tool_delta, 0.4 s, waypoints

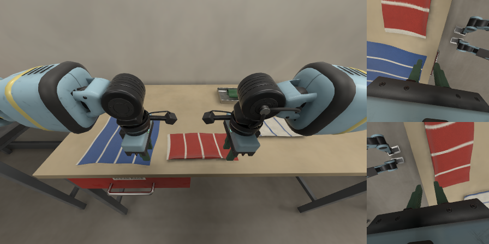R 144 335 219, -1 100 5, 0 -5 100, 30. L -115 336 220, -1 100 5, -1 5 -100, 30. Base. Head 0 43. Camera 1287, 0 68 73, 100 0 0

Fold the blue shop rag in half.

R501500500500500500500 L499500500500500500500 B500560500 E500501
